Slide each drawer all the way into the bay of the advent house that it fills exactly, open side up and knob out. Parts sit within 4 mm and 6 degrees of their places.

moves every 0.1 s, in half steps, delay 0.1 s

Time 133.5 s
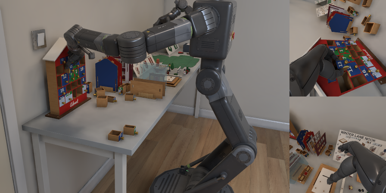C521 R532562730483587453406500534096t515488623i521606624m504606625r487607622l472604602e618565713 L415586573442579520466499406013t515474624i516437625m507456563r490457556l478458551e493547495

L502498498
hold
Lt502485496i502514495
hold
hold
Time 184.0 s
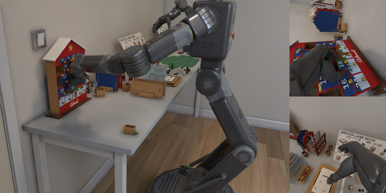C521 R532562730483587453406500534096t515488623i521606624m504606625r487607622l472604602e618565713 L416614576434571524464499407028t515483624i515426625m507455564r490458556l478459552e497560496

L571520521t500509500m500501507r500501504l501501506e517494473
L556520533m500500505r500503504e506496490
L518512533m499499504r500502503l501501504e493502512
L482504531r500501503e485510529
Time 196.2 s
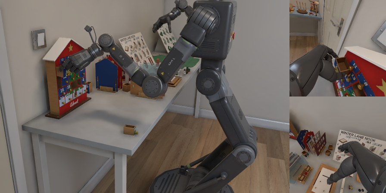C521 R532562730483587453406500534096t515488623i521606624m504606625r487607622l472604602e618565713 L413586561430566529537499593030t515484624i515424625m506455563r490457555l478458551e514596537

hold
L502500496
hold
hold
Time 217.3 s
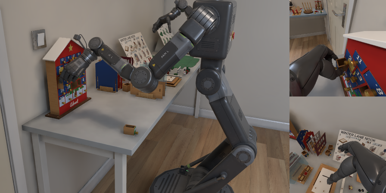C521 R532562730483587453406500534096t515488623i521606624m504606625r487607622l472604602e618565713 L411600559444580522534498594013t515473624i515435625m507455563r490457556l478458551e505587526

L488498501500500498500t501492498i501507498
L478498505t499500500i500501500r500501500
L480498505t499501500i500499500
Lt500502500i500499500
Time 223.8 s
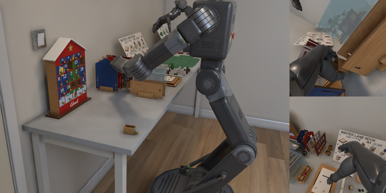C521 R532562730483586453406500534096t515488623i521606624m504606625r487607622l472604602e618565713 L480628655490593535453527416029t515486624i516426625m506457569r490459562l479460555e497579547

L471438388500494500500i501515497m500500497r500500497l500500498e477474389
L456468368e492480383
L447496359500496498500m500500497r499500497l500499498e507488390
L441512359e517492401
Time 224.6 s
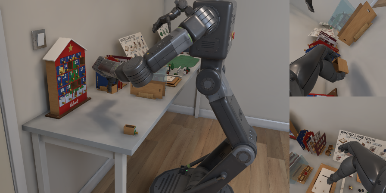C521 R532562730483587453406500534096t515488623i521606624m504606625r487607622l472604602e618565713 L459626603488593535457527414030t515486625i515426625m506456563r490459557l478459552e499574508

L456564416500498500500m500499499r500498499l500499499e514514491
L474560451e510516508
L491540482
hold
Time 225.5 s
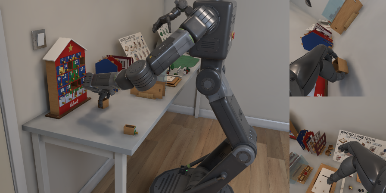C521 R532562730483587453406500534096t515488623i521606624m504606625r487607622l472604602e618565713 L453638591488593535458527414030t515486625i515426625m506455562r490457556l478458551e502577508

Lt500501500i500499500
Lt500501500i500498500
Lt500502500i500498500
L500492498t500503500i500498500
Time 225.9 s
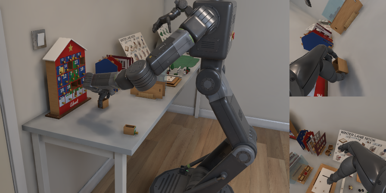C521 R532562730483587453406500534096t515488623i521606624m504606625r487607622l472604602e618565713 L453638591488593535458527414034t515488625i515424626m506455562r490457556l478458551e502577508

L502470498500494502500t500504500i500497500
L502446500500486504500t500501500i500495500m500501503r500501502l500501502
L502444500498470508500t500498500m500502507r500501504l500501503
L504450502495454514500m500501508r500503505l501502506
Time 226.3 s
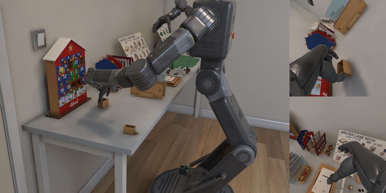C521 R532562730483587453406500534096t515488623i521606624m504606625r487607622l472604602e618565713 L453631591484593533463526411038t515491625i515420626m506456564r490458557l478458552e502575504

L508460504493448516500m500501507r500501506l501501503
L508466506495452514500m500500505l501502503
L506474508498458510500r500499503l501501503
L504478508496462508500r500500502
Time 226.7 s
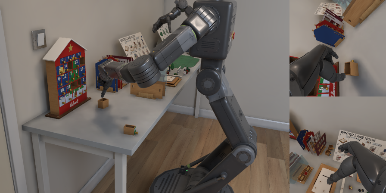C521 R532562730483587453406500534096t515488623i521606624m504606625r487607622l472604602e618565713 L453623592464591519496519402036t515489625i515418626m506457573r490459564l479461557e505568493

L504482510494460510500r500500502l500500502e525544511
L499486512489452512500m500500501e544582536
L500490510487444511500e549596556
L498496510485434511500e542592580
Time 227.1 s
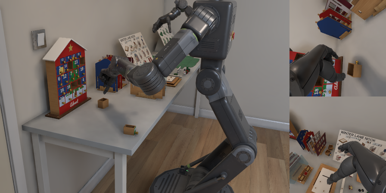C521 R532562730483587453406500534096t515488623i521606624m504606625r487607622l472604602e618565713 L453620594455589501525514404036t515489625i515418626m506457574r490459566l479461559e512581499

L495508512481426513500e533584606
L495522514477422511500e528574628
L495538514474418507500e521558643
L497542512476428505500
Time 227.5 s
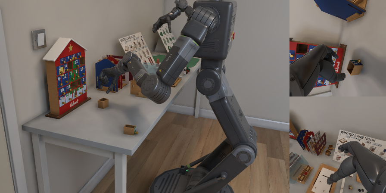C521 R532562730483587453406500534096t515488623i521606624m504606625r487607622l472604602e618565713 L453624595458584464570505429036t515489625i515418626m506457574r490459566l479461559e517596522

L498542510480442503500
L500532504488462501500
L500518500494482500500
hold
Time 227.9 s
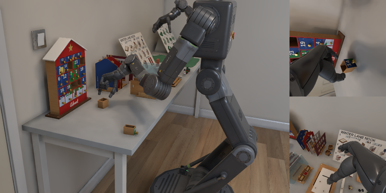C521 R532562730483587453406500534096t515488623i521606624m504606625r487607622l472604602e618565713 L453630596470579446588501452036t515489625i515418626m506457574r490459566l479461559e519598538

hold
hold
hold
hold
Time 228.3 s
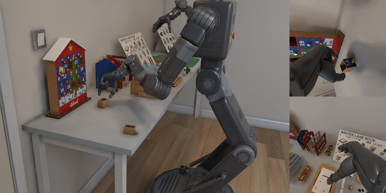C521 R532562730483587453406500534096t515488623i521606624m504606625r487607622l472604602e618565713 L453630596470579446588500452036t515489625i515418626m506457574r490459566l479461559e519598538

hold
L498500498
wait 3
L500502498t500495500i500505500
L502506496
L502514496500502500500i500505500
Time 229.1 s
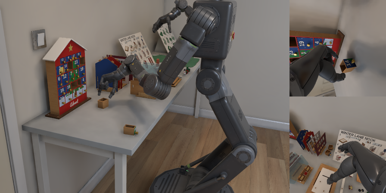C521 R532562730483587453406500534096t515488623i521606624m504606625r487607622l472604602e618565713 L453631596470579446588500452033t515486625i515421626m506457574r490459566l479461559e519598538

L502520496t500496500i500506500
L500524498500504500500t500496500
L500524498t500496500i500506500
L500518498t500496500i500506500
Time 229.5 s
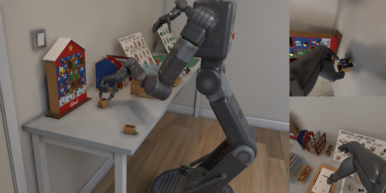C521 R532562730483587453406500534096t515488623i521606624m504606625r487607622l472604602e618565713 L453635596469579446587500450024t515481625i515427626m506457574r490459566l479461559e520599537

L500512498t500496500i500506500
L500506500500502500500t500495500i500506500
Lt500495499i500506499
L500500498t501488497i502513496m500500497r500500498l500500498
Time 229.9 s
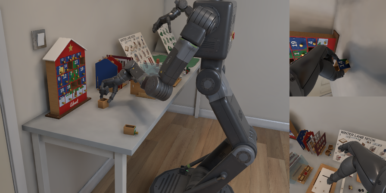C521 R532562730483587453406500534096t515488623i521606624m504606625r487607622l472604602e618565713 L453637596469579447586500450020t515479625i515431626m506457574r490459566l479461559e520599537

Lt502480495i503519494r500500497l501500497
Lt502479495i503519494m500500497
L500492498t502478495i503520494m500500497r500500497l501499497
L498462494m500500497r500500497
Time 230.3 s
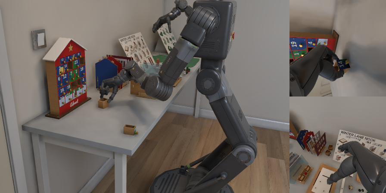C521 R532562730483587453406500534096t515488623i521606624m504606625r487607622l472604602e618565713 L453637596469579447586500450018t515478624i515433625m506457571r490459563l479461556e521599537

L493426488500504500500m500500497l500500498
L483392471500520500500m500500497r500500497l500500498e464476452
L476374453498542502500
L471374441496566504500m500500497r500499497l500499498
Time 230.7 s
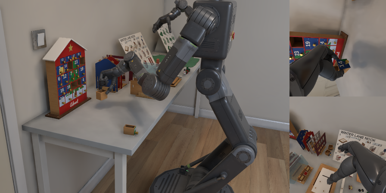C521 R532562730483586453406500534096t515488623i521606624m504606625r487607622l472604602e618565713 L450618591461578451578500438018t515478624i515433626m506457567r490459559l479460553e515595527

L467384438496582504500
L463398442496590506500
L458408448496590506500t503479494m500499498r499499499l500499499
L458426460498582506500
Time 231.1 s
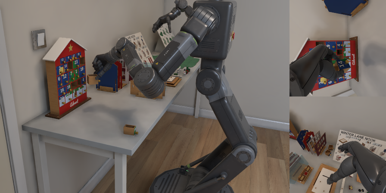C521 R532562730483587453406500534096t515488623i521606624m504606625r487607622l472604602e618565713 L443599582439575475537499407018t515478624i515433626m506457565r490459557l479459552e509583505

L453440470502572504500
L447454479504562504500m500499499r500499499
L434468491504550504500
L436480503502536504500
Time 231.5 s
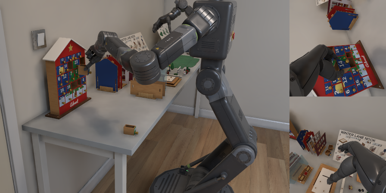C521 R532562730483587453406500534096t515488623i521606624m504606625r487607622l472604602e618565713 L431587578432573510486500401019t516477624i515432626m506455563r490457556l478459551e504562489

L460492506502518502500
L486496503
hold
hold
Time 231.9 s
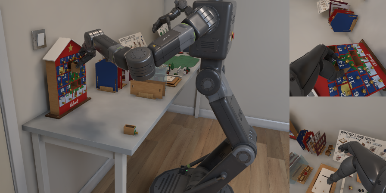C521 R532562730483587453406500534096t515488623i521606624m504606625r487607622l472604602e618565713 L426586579432572516478500402019t516477624i515432626m506455562r490457556l478459551e501561491

hold
hold
L492500502500502502500
L484500507500504502500
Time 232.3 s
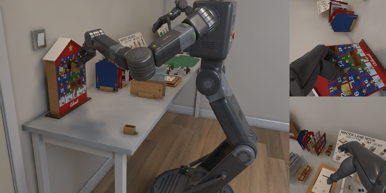C521 R532562730483587453406500534096t515488623i521606624m504606625r487607622l472604602e618565713 L426586579432572516478500402019t516477624i515432626m506455562r490457556l478459551e501561491

L484502509
L486502509500504500500
L474498503496514490500
L464490498493524480500
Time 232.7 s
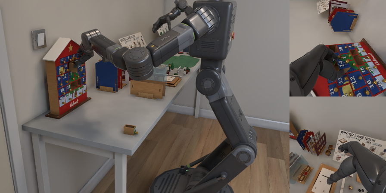C521 R532562730483587453406500534096t515488623i521606624m504606625r487607622l472604602e618565713 L422587581434573518473499404019t516477624i515432626m506455562r490457556l478459551e498561496

L472490501495520484500
L488496501
hold
L502498496
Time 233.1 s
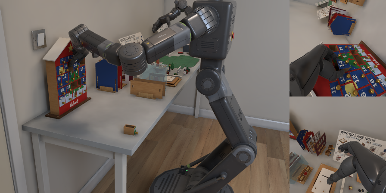C521 R532562730483587453406500534096t515488623i521606624m504606625r487607622l472604602e618565713 L418586582441578522464500407019t516477624i515432626m506455562r490457556l478459551e494559502

hold
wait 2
L502498496t501480495
hold
hold
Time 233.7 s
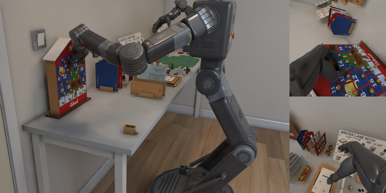C521 R532562730483587453406500534096t515488623i521606624m504606625r487607622l472604602e618565713 L419586581441578522464499407019t516477624i515432626m506455562r490457556l478459551e494559501

hold
L494498502t501484497i502516496
L488498503t500495499i500505499
Lt500501500i500499500
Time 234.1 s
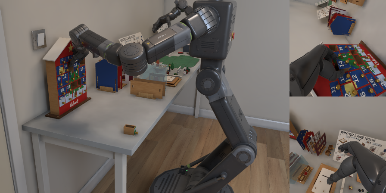C521 R532562730483587453406500534096t515488623i521606624m504606625r487607622l472604602e618565713 L418585582441578522464500407020t516478624i515432626m506455562r490457556l478459551e493559502

Lt500501500i500499500
L500498498t500502500i500499500
L502498496t500502500i500498500
L514500493t500505500i500493500m500501502r500501501l500501501
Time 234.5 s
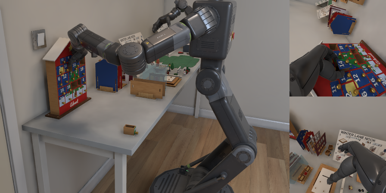C521 R532562730483587453406500534096t515488623i521606624m504606625r487607622l472604602e618565713 L417585582441578522464499407023t516480624i515430626m506455562r490457556l478459551e493559503

L529504485t500504500m500501505r500502504l501502503
L542516466t499501500m500500506l500502505
L544524450i500499500m500500506r500501507
L525524449m500500506l500500502
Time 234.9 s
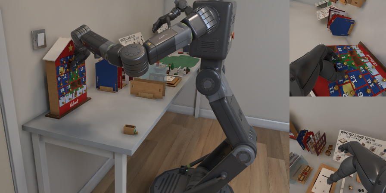C521 R532562730483587453406500534096t515488623i521606624m504606625r487607622l472604602e618565713 L423588578441578522465499407029t515483624i515423626m506456568r490459560l478461555e499560494

L494516464m500501505r500500504l501500502
L464508490r500500502
L451502512l500500502
L461498516m500500501r500500501l500500502
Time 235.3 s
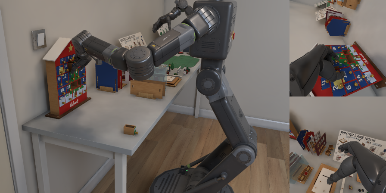C521 R532562730483587453406500534096t515488623i521606624m504606625r487607622l472604602e618565713 L421591572441578522464500407028t515483624i515423626m506457574r490460565l479461557e498561496

L475498511
L488496503500500500500
L498498496
L527500475e520494465
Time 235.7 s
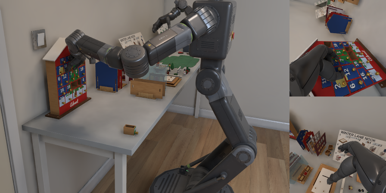C521 R532562730483587453406500534096t515488623i521606624m504606625r487607622l472604602e618565713 L416591575442578522464500407028t515483624i515423626m506457574r490460566l478461559e496561500

L554504451500492502500i499502499e548490424
L559516407502470508500i500501499e580480388
L546526380505448514500
L532526383505450514500
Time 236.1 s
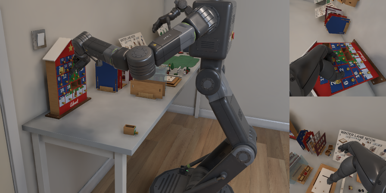C521 R532562730483586453406500534096t515488623i521606624m504606625r487607622l472604602e618565713 L424593561436576514477499403028t515483624i515424625m506456574r490460566l478461559e510557480

L522520415503466512500
L508512454502482506500
hold
L498500500
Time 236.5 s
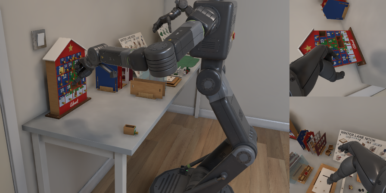C521 R532562730483587453406500534096t515488623i521606624m504606625r487607622l472604602e618565713 L428597546429571501499501400028t515483624i515424625m506456574r490460566l478461559e518551471

hold
hold
B500501503
B498504512
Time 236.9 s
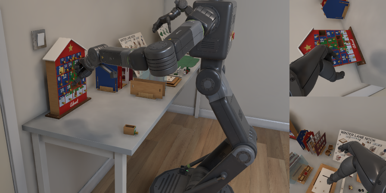C521 R532562730483587453406500534096t515488623i521606624m504606625r487607622l472604602e618565713 L428596546430571501499500400028t515483624i515424625m506456574r490460566l478461559e518551471

B496508525
B495512539
B493516551
B491519561
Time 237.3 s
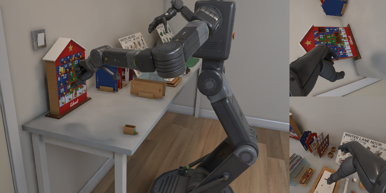C521 R520562722487586451403500526096t515488623i521606624m504606625r487607622l472604602e605565711 L433596529430571495508500400028t515483624i515424625m506456574r490460566l478461559e531551460

B490521567
B490522573
B489523575
B489523577
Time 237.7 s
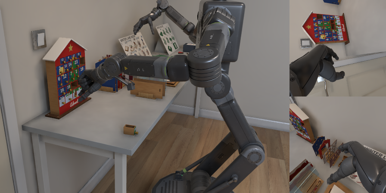C521 R496562696497587450400500506096t515488623i521606624m504606625r487607622l472604602e580565703 L449597490432571481528500404028t515483624i515424625m506456574r490460566l478461559e561551442

B489522575
B490521570
B491519562
B493516553
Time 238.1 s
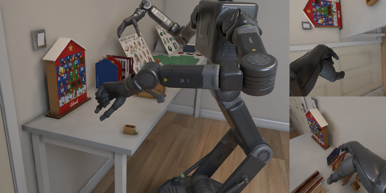C521 R477562664508587451401500484096t515488623i521606624m504606625r487607622l472604602e558565690 L475597453438571467548501412028t515483624i515424625m506456574r490460566l478461559e593551431

B494513541
B496509529
B498505516
hold
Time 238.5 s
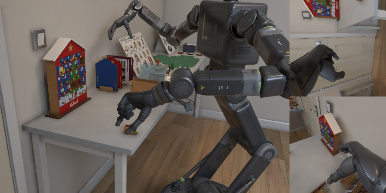C521 R470562646513587452404500473096t515488623i521606624m504606625r487607622l472604602e549565683 L492597436442571460557501418028t515483624i515424625m506456574r490460566l478461559e608551428

hold
hold
hold
hold
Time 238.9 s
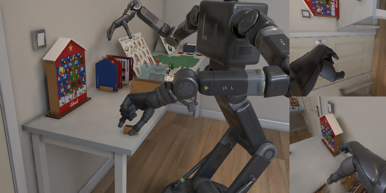C521 R469562647514587452404500473096t515488623i521606624m504606625r487607622l472604602e549565683 L492597437442571460558500418028t515483624i515424625m506456574r490460566l478461559e608551428

hold
E492499
E470497
E438494
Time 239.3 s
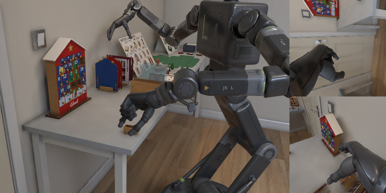C521 R469562646513587452404500473096t515488623i521606624m504606625r487607622l472604602e549565683 L492597436442571460558500418028t515483624i515424625m506456574r490460566l478461559e608551428

E404491
E378488
E363487
E363487
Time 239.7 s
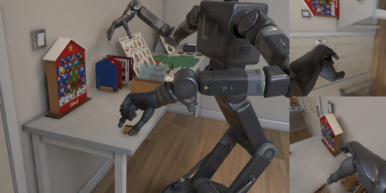C521 R469562646514587452404500473096t515488623i521606624m504606625r487607622l472604602e549565683 L492597436442571460558500418028t515483624i515424625m506456574r490460566l478461559e608551428

E378489
E407492
E443495
hold
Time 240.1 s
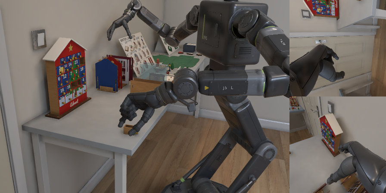C521 R469562646514587452404500473096t515488623i521606624m504606625r487607622l472604602e549565683 L492597436442571460558500418028t515483624i515424625m506456574r490460566l478461559e608551428

hold
hold
hold
hold
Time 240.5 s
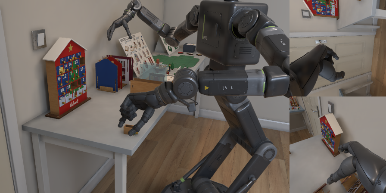C521 R469562646514587452404500473096t515488623i521606624m504606625r487607622l472604602e549565683 L492597436442571460558500418028t515483624i515424625m506456574r490460566l478461559e608551428

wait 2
Ri499500500m500493500r500499500
Ri497500500m500467494r500480501l501492504
Ri495500500m501445473r501448487l503463506
Ri495500500m502450457r502438457l507439486
Rm502474461r502460447l506448460
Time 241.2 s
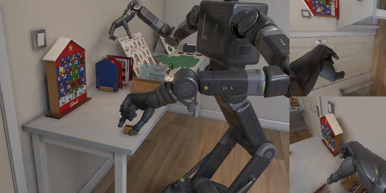C521 R469562646514587452404500473075t515488623i516605624m505551599r488553606l475564607e549565683 L492597436442571460558500418028t515483624i515424625m506456574r490460566l478461559e608551428

Rm501492479l504475456
Rr501499488l501496474
Rm500499495r500500498
Rm500500496r500500498
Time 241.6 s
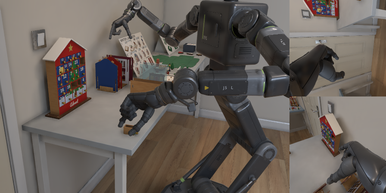C521 R469562646514587452404500473071t515488623i515605624m506543577r490540570l479538563e549565683 L492597436442571460558500418028t515483624i515424625m506456574r490460566l478461559e608551428

R501494485507494502500t500505502i500490502r500500497l500501496
R508484453523482507500t500510502i500484502r500500497
R516488417536472514500t500511501i500484501l500500498
R523510381541468518500t500512500i500489500
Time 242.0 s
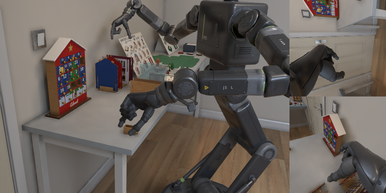C521 R471561639514593466407500463055t515497625i515590626m506543574r490540566l479539560e547560684 L492596437442571460558500418028t515483624i515424625m506456574r490460566l478461559e608551428

R527536361540470519500t500510500i500489500
R530548356536470520500t500511500i500489500e459480490
R529556361532472521500t500511500i500496500e441510466
R529560361530474522500t500510500i500496500e428546439
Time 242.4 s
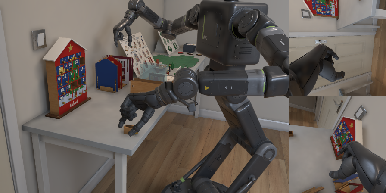C521 R476570612505600495417501444035t515510625i515578626m506543574r490540566l479539560e539556682 L492597436442571460558500418028t515483624i515424625m506456574r490460566l478461559e608551428

R527560361526474523500t500501500i500494500e423566415
R529562361524474524500t501513498i502480496m500500498r500500498l500501498
R531564364524474524500t500502500i500500499m501500500r500500501l501500500
R531564366525476526500t499501500i499506501m500500501r500500501
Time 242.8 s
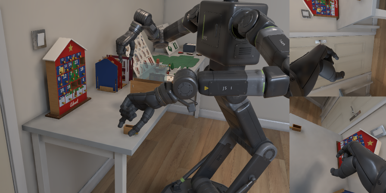C521 R481583584488598513429500430019t516521624i516566624m506543573r490540565l479539559e524570663 L492597436442571460558500418028t515483624i515424625m506456574r490460566l478461559e608551428

R530566369523476526500i499510502m500500501l500500501
R530570371521476527500t500499500
R531574373519474527500
R532574375518474530500
